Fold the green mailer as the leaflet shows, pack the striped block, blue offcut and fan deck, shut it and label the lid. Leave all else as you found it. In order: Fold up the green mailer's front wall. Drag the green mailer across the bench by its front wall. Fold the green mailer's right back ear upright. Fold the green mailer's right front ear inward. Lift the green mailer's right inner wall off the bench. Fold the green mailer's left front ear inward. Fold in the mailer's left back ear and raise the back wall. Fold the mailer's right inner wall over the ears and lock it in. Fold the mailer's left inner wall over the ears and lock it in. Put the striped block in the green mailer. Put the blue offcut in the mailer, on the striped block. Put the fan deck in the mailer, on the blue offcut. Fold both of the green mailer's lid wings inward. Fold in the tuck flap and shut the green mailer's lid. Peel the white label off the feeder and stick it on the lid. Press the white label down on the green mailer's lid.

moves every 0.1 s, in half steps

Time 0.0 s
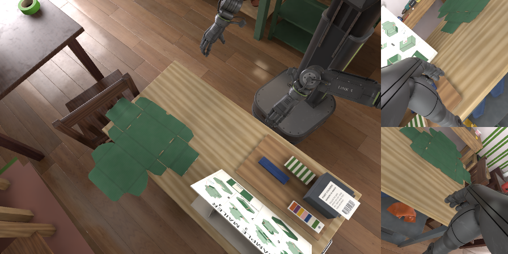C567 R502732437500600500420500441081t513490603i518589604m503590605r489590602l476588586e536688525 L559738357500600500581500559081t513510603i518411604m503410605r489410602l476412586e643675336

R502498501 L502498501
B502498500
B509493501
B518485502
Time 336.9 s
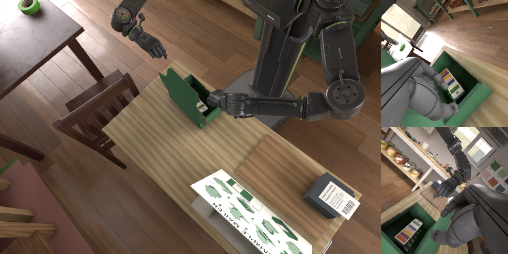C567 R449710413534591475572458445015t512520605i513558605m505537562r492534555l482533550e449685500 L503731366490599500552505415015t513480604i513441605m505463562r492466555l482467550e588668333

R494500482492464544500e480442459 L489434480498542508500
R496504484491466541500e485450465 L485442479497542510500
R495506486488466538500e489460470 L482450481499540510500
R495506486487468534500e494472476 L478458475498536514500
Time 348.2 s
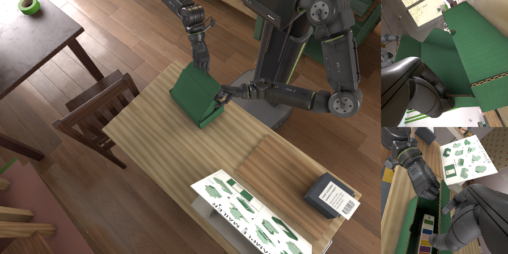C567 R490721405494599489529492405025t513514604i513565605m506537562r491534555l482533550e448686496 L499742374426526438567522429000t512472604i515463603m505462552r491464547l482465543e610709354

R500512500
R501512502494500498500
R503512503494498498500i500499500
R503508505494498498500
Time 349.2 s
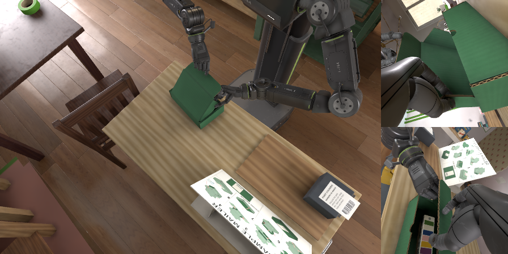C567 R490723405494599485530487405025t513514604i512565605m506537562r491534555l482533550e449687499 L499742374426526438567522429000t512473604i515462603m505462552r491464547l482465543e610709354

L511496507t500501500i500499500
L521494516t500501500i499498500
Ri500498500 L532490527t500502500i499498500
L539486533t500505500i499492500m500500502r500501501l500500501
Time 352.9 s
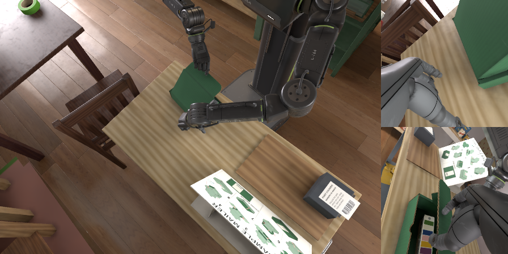C567 R490723405494599485530488405024t513514604i513564605m506537562r491534555l482533550e449687499 L474738349519597488583477450060t512510603i512411604m505464562r491466556l482467550e557674341

L434530598478464473500e389486568
L467518593476466467500e396484570
L486508590479470463500e409484571
L495502581482476466500e426484567
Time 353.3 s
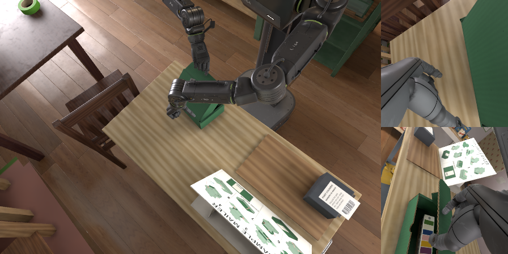C567 R490723405494599485530488405025t513514604i512565605m506537562r491534555l482533550e449687499 L466742365540590481585456471060t512510603i512411604m505464562r491466556l482467550e539671353

L497504574488482474500e443492559
L498510562e457502544
Ri501499500 L499516551498496493500
L504520540
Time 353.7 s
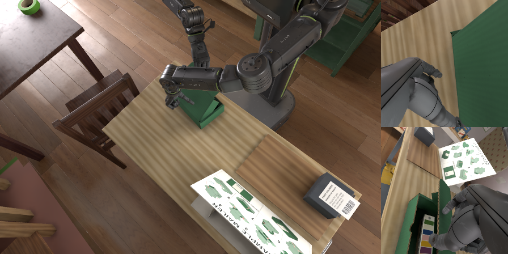C567 R490724405494599485530487405025t513514604i512565605m506537562r491534555l482533550e449687499 L466743376552583480581445481060t512510603i512411604m505464562r491466556l482467550e531671361

L506518531
L510514523
L512510516
Ri500498500 L512508509
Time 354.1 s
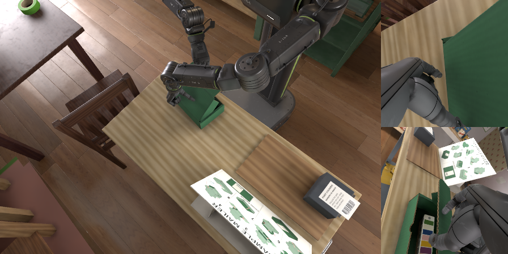C567 R490723405494599485530487405025t513514604i513565605m506537562r491534555l482533550e449687499 L467746381552583480581445481060t512510603i512411604m505464562r491466556l482467550e530672362

L511506505
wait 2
Lt502500500
L504500501
Lt503499500
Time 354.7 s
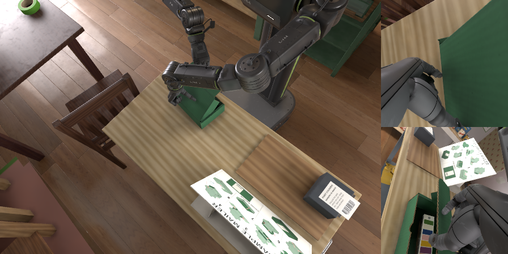C567 R490724405494599485530487405024t513514604i513564605m506537562r491534555l482533550e449688499 L468747381552583480581444481061t511511603i512411604m505464562r491466556l482467550e530672362

R504506501496498499500 Lt503499501
R507526504486492498500 L506500502501500504500
R511548507473486501500i500501500 L506500500
R510564509461482512500i500501500 L506500500500498506500t503498500
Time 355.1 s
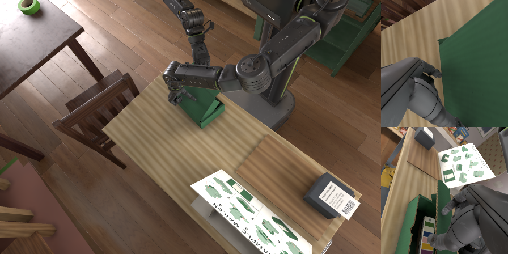C567 R491727405496598478533481408025t515513604i513563605m506537562r491534555l482533550e451690503 L468747382551584480582446480061t512511603i512411604m505464562r491466556l482467550e531672361

R508572508455484529500t498502500 L505502497501498504500
R507574506449492553500t497502500 L505502497501498504500t503499500
R506574502446504570500t496503500i500501500 L507502498503500505500
R503568495449520582500t495502500 L506500500503500505500t500501500i502502501
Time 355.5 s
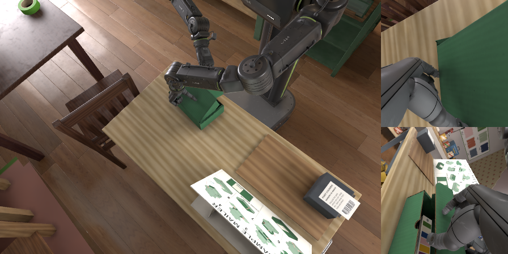C567 R491738406475584451545466418025t516513604i513565605m506537562r491534555l482533550e460702513 L468747381549585481583448481060t515509603i511409603m505464562r491466556l482467550e532672360

R503558490458536586500t494502500 L508500500503500505500t498501500i503503501
R501544488475550586500e648628496 L508500500501500504500i504503502
R501530488489554578500t495502500i500499501e630602471 L507502498501500504500i504504502
R503518490501544558500t499500500 L506502500501500504500i504505502
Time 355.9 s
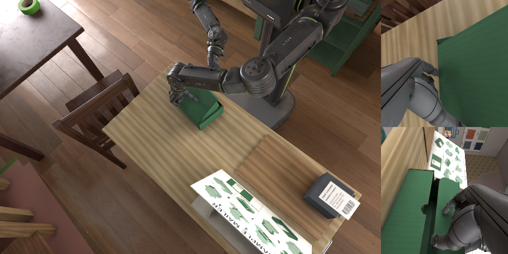C567 R489746404430551450541472413024t510515604i512567605m506537562r491534555l482533550e484724515 L469747381546587482585451481063t513511603i512407602m505464562r491466556l482467550e534672358

R502510494505528535500t502499500i500497500 L506502500501500504500i504507503
Rt503499500i501497500 Li503507503
Ri501497500 Li503508503
hold
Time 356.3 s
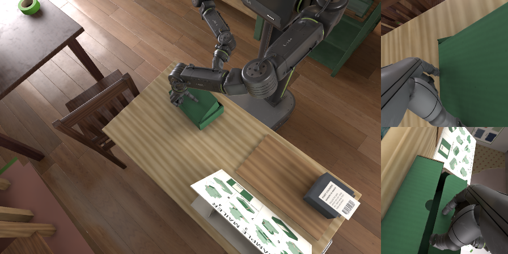C567 R489747403418541460534479408024t512514604i512565606m506537562r491534555l482533550e490728512 L469747381544588483586453481062t513511603i513408603m505464562r491466556l482467550e535672357

Li502509503
hold
hold
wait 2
Ri500501500 Li501508502
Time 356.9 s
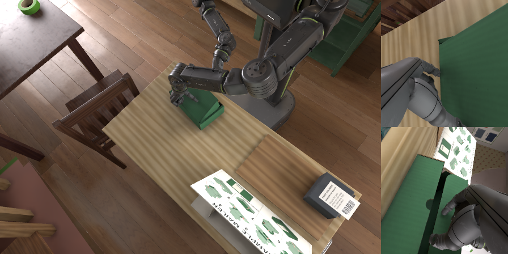C567 R489747403418540460534480408023t512514604i513564606m506537562r491534555l482533550e491728512 L469748381544588483586453481061t513511603i513410603m505464562r491466556l482467550e535672357

hold
Li501508502
hold
Ri500500499 Li502509502
Li502510503
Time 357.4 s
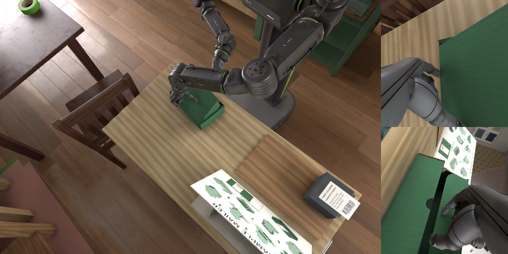C567 R489747403418540460534480408024t512514604i513564605m506537562r491534555l482533550e491728512 L469748381545588483586453481060t513511603i513413604m505464562r491466556l482467550e535672357

Li501511503
Li501511503
Ri500500501
hold
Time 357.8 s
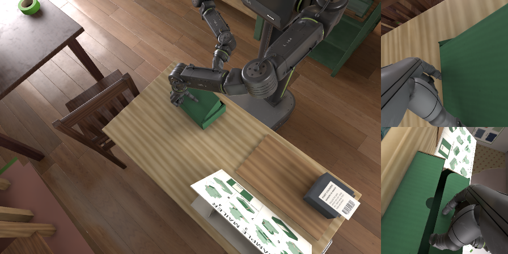C567 R489747403418540460534480408024t512514604i513564605m506537562r491534555l482533550e491728512 L469748381545588483586453481058t513511603i513417605m505464562r491466556l482467550e535672357

hold
hold
Li502507501
hold
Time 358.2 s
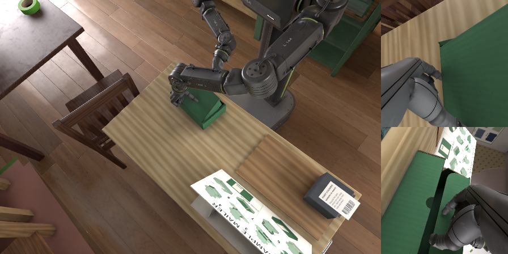C567 R489747403418540460534480408024t512514604i513564605m506537562r491534555l482533550e491728512 L469748381545588483586453481057t513511603i513418606m505464562r491466556l482467550e535672357

Li502506501
hold
Ri500501500
Li502506501
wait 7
Li501506501
Ri501500501
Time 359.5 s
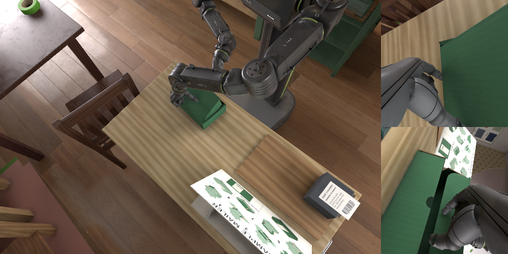C567 R489747403418540460534480408024t512514604i512565605m506537562r491534555l482533550e491728512 L469748381545588483586452481057t513511603i513418605m505464562r491466556l482467550e535672357

hold
hold
hold
hold
Ri500501500
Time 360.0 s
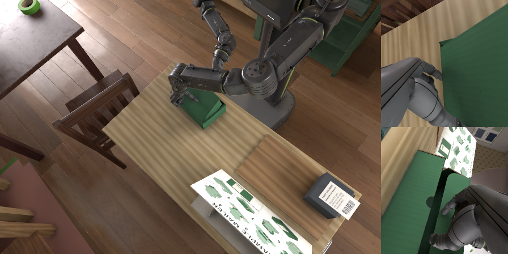C567 R489747403418540460534480408024t512514604i513564606m506537562r491534555l482533550e491728512 L469748381545588483586452481057t513511603i513419605m505464562r491466556l482467550e535672357

hold
hold
Ri499501499
hold
hold
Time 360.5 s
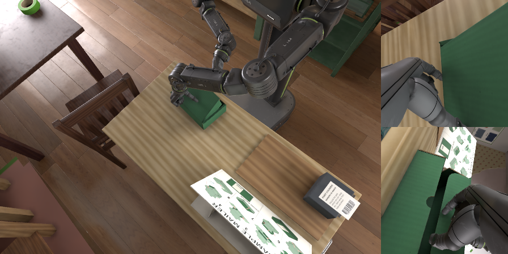C567 R489747403418540460534480408024t512514604i512565605m506537562r491534555l482533550e490728512 L469748381545588483586452481057t513511603i513419605m505464562r491466556l482467550e535672357

hold
hold
R500500500
hold
Ri501500501
hold
Li501506501
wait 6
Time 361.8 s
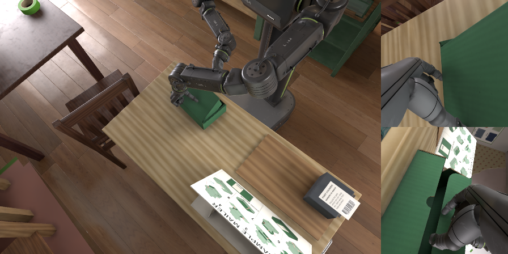C567 R489747403418540460534480408024t512514604i513564606m506537562r491534555l482533550e491728512 L469748381545588483586452481057t513511603i513419605m505464562r491466556l482467550e535672357

hold
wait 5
Ri499500499
Li500505501
hold
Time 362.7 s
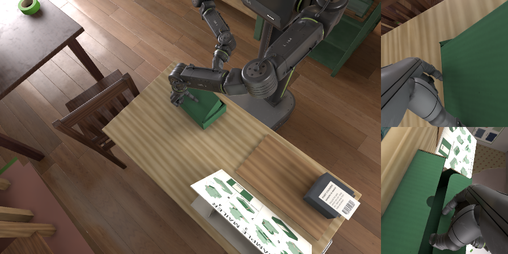C567 R489747403418540460534480408024t512514604i512564605m506537562r491534555l482533550e491728512 L469748381545588483586452481056t512511603i513419606m505464562r491466556l482467550e535672357

hold
Li501505501
hold
Ri501500501
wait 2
Lt501500500i502505501
hold
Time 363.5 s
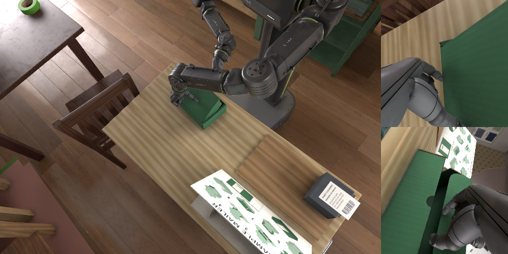C567 R489747403418540460534479408024t512514604i513564605m506537562r491534555l482533550e490728512 L469748381545588483586452481056t513511603i513420606m505464562r491466556l482467550e535672357

Ri500501500 Lt501499500
hold
hold
Lt501499500
Lt501498500
Lt501498500
Lt501498500
Lt501497500
Lt502498501
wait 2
Ri500502501 Lt501499500
hold
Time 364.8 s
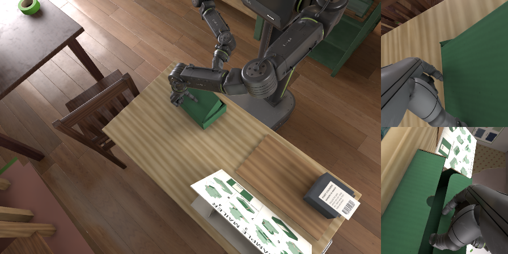C567 R489747403418540460534479408024t512514604i513564605m506537562r491534555l482533550e490728512 L469748381545588482586452481053t513508603i513420606m505464562r491466556l482467550e534672357

Li501504501
Lt502498500
hold
Ri500502499
Lt503499501
Li501504501
Lt502499500
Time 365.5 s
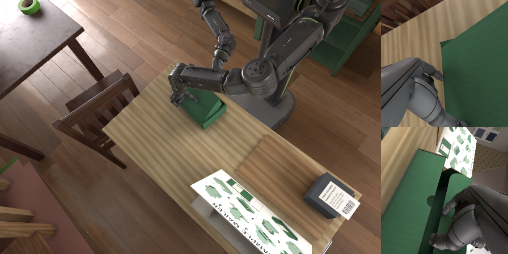C567 R489747403418541460534480408024t512514604i513565605m506537562r491534555l482533550e490728512 L469748381545588482586452481053t514507603i513420606m505464562r491466556l482467550e534672357

Li501503500
Li500502500
Lt504500500
Ri500501501
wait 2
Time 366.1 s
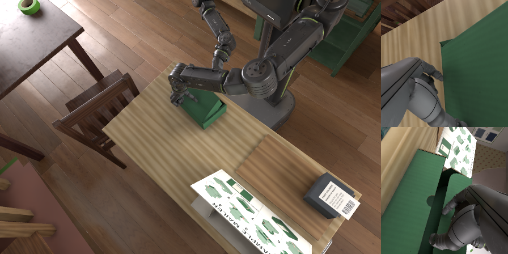C567 R489747403418540460534480408024t512514604i513565605m506537562r491534555l482533550e490728512 L469748381545588482586452481053t514507603i513420606m505464562r491466556l482467550e534672357

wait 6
Ri500502500 Li501502501
hold
Li501502500
Li501501500
hold
hold
hold
Ri500502499 Li500501500
hold
hold
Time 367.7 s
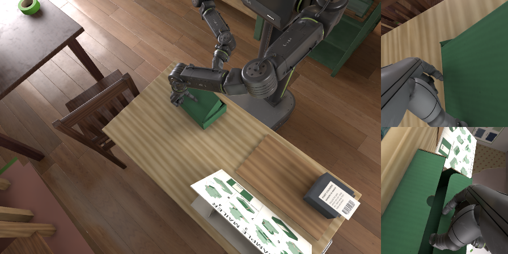C567 R489747403418541460534480408024t512514604i513565605m506537562r491534555l482533550e490728512 L469748381545588482586452481053t514507603i513419606m505464562r491466556l482467550e534672357

hold
Ri500501501
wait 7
Ri500502501 Li501502501
hold
hold
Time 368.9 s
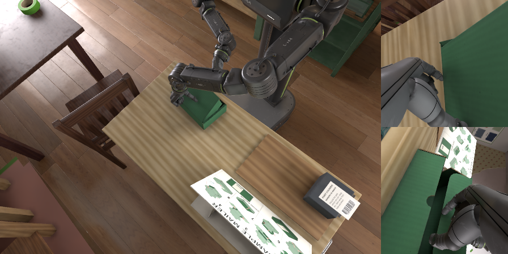C567 R489747403418540460534479408024t512514604i513564606m506537562r491534555l482533550e490728512 L469748381545588482586452481053t514507603i513419606m505464562r491466556l482467550e534672357

hold
Li500501500
hold
Ri499502499 Li500500499
Li500499500
hold
Ri500502500
Lt502500500i500496499
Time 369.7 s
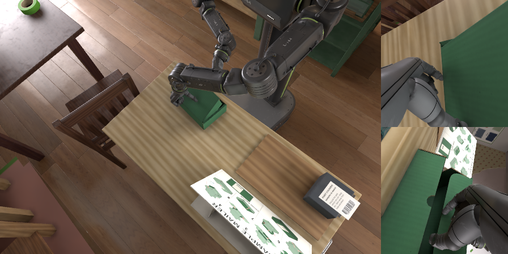C567 R489747403418541460534480408024t512514604i512565605m506537562r491534555l482533550e490728512 L469747381545588482586452481054t514507603i513418606m505464562r491466556l482467550e534672357

R500500500499500502500 Lt504500500i500494498
R504504501503502505500 L506502500502498507500t504500500i500494498
R508512500503506511500i500502501 L513506497504498516500t504500500i500496499
R513518499507508514500 L518510494504498522500t503500500
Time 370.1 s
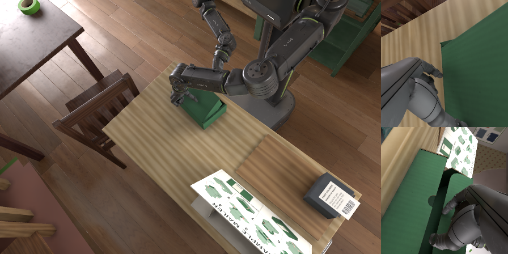C567 R489748404416539462534481408024t512514604i513565605m506537562r491534555l482533550e491729512 L469748381543589483587455481057t514507603i513411604m505464562r491466556l482467550e536672356

R515518500506508516500 L520514493506498524500
R516518500506508516500 L520516495505498526500
R515518500506508516500 L520516495505496526500t502498500e539506469
R511514499505506512500i499502500 L518514496505498520500
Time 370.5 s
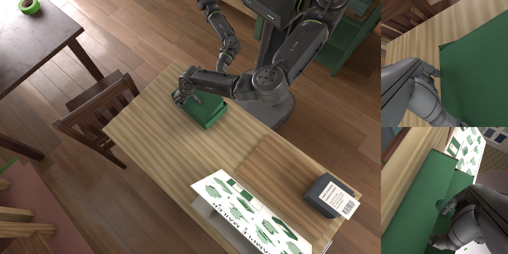C567 R491751404411532467531488406024t512514604i513564606m506537562r491534555l482533550e496731510 L471749380530594486593468481059t515508603i512410603m505464562r491466556l482467550e542673350

R506506500
hold
Li501502501
Lt500499500
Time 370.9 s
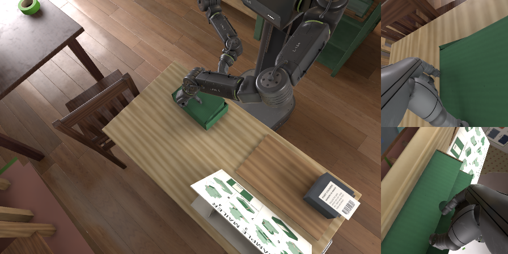C567 R492752404410530468530490405024t512514604i513564606m506537562r491534555l482533550e497732509 L472750380526596488594472481059t516508602i512409603m505464562r491466556l482467550e544673349

Li502503501
Lt499499500
Ri499503499
Li501503501
Ri499504500 L504506499
